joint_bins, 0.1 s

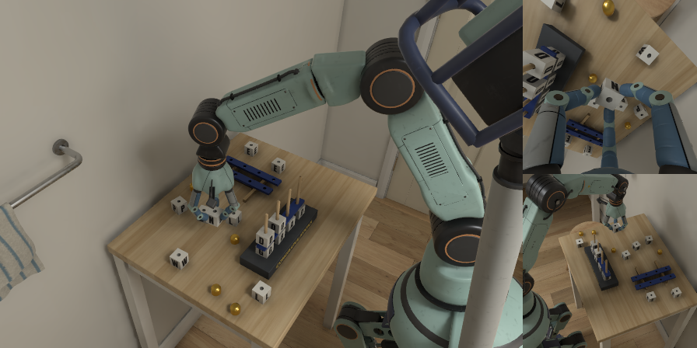R joints -14 17 92 -3 59 17, 481 117 137, 1 0 -100, 100 -3 1, 34, tips 0 -24 146, 22 12 146, -23 12 146. Torso joints 152. Base. Camera 101 727 880, 30 -69 -66, -91 -42 3

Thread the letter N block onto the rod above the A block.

130 118 132 128 133 127 33 128 128 128 128 128 128 128 128 128 128 128 128 128
